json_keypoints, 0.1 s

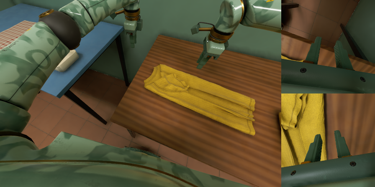R 604 -169 89, 0 0 -100, 100 -4 0, 27. L 676 177 91, 0 1 -100, 100 3 0, 29. Base. Head 14 60. Camera 191 16 424, 48 12 -87, 24 -97 0
{"right": {"points": [603.7, -169.2, 208.6, 580.4, -168.0, 88.6, 627.8, -170.1, 88.7]}, "left": {"points": [676.4, 175.1, 211.0, 700.8, 177.5, 91.0, 651.7, 176.3, 91.1]}, "base": [0.0, 0.0, 0.000], "head": [0.244, 1.047]}

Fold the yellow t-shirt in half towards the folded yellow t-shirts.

{"right": {"points": [604.3, -159.8, 206.9, 581.3, -157.6, 86.8, 628.3, -163.7, 87.0]}, "left": {"points": [664.4, 173.1, 210.3, 688.8, 176.0, 90.3, 639.8, 171.7, 90.3]}, "head": [0.241, 1.046]}
